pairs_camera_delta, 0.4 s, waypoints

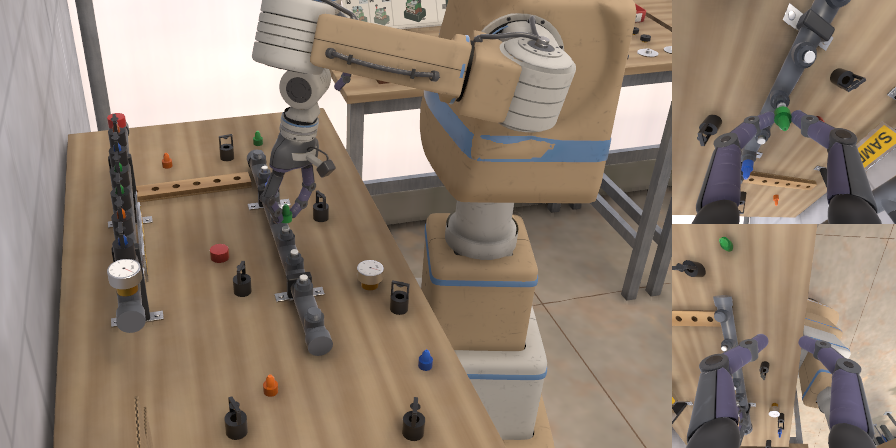R -20 -271 1579, 0 83 56, 97 -13 20, 35, tips 0 -27 146, 0 25 146. L -84 -19 1359, -16 83 53, -71 28 -65, 17, tips 0 16 146, 0 -17 146. Base. Camera 840, 1 -83 -56

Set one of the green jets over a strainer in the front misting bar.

R: position x=+0 y=+0 z=+0 grip=+1 thumb thumb_x=+0 thumb_y=+0 thumb_z=+0 index index_x=+0 index_y=+1 index_z=+0 | L: position x=-1 y=+18 z=+11 grip=-15 thumb thumb_x=+0 thumb_y=-4 thumb_z=-2 index index_x=+0 index_y=+6 index_z=-2 | base forward=+0 left=+0 turn_left=+0.0
